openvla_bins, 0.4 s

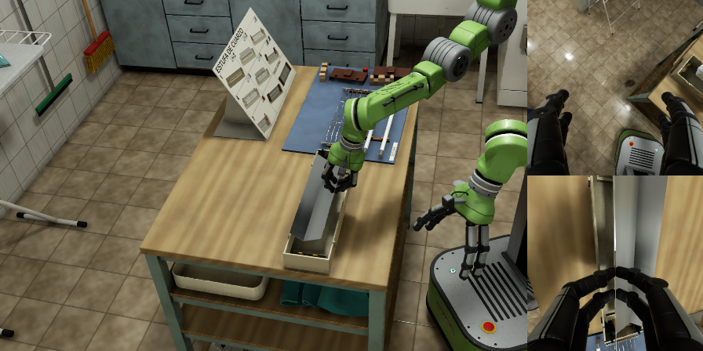R 198 26 1676, -15 70 70, -95 -29 8, 0, tips 18 -4 145, 18 6 145, -18 6 145, -18 -5 145. L 374 149 1262, -31 82 48, -43 -57 70, 126, tips 18 74 147, 18 -74 147, -18 -74 147, -18 74 147. Base. Camera 1246, -10 -75 -65

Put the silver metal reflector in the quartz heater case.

131 152 152 127 126 128 0 128 127 128 128 127 127 128 127 126 128 128 128 128 128 128 128 128 128 255 128 128 128 128 128 128 128 128 128 128 128 128 128 128 128
